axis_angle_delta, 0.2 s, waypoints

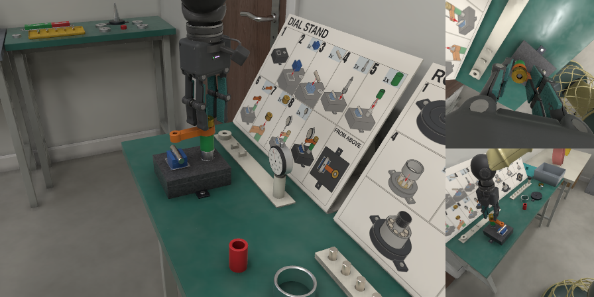R 754 -59 137, 0 0 -100, -96 -29 0, 38. Camera 450 -730 460, 39 79 -48, 89 -45 -1

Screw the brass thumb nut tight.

position: 0.0 0.2 0.1; rotation: 0.00 0.00 1.00 29.5
